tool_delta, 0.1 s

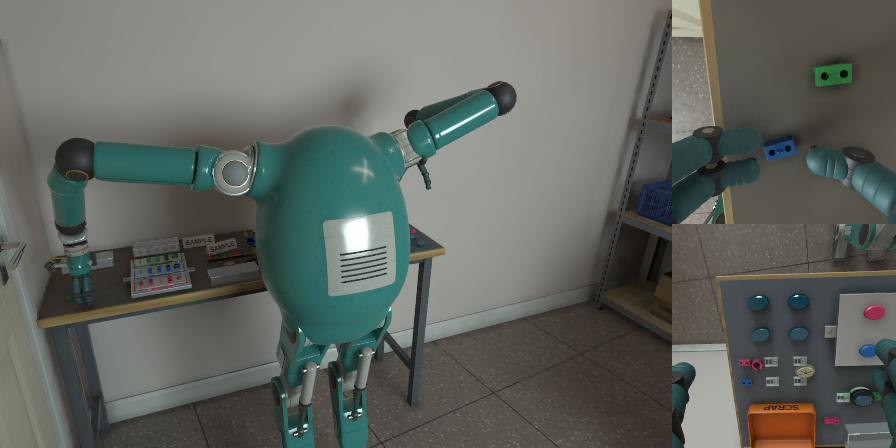R 267 501 1578, 1 100 1, -92 1 -40, 126, tips 0 -75 146, 12 74 147, -12 74 147. L -696 709 1161, 0 100 1, -35 -1 94, 29, tips 0 23 129, 12 -23 131, -12 -23 131. Base. Camera 722, 1 38 93, 100 -1 0

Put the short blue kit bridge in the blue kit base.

R500500500i500500500m500500500 L502498503500500499499t500500500i500501500m500500500 B500500500
